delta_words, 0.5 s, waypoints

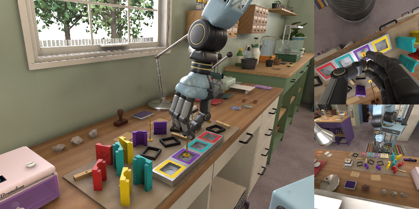R 101 289 630, -14 99 -6, -90 -15 -41, 0, tips 0 -12 176, 30 6 178, 0 11 179, -30 6 178. Camera 415, 0 32 95, 100 -1 0

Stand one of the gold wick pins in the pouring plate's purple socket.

R down 8 tipaway 0t500504498i500500500m500493498r500500500
